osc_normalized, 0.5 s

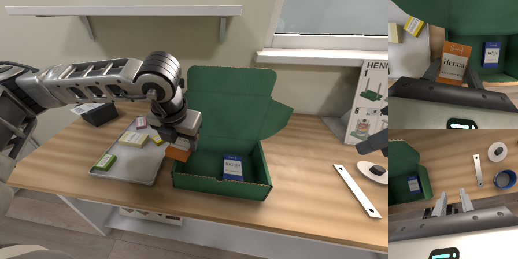R 403 -208 212, 37 8 -93, 20 -98 0, 30. L 385 162 118, 31 -1 -95, -4 -100 -1, 57. Base. Head 20 39. Camera 121 30 399, 73 27 -62, 35 -94 0

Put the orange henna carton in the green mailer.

[0.000, 0.000, 0.000, 0.000, 0.000, 0.000, 0.46, 0.156, -0.341, -0.323, 0.001, 0.003, 0.321, 0.15, 0.000, 0.000, 0.000, 0.000, 0.000]
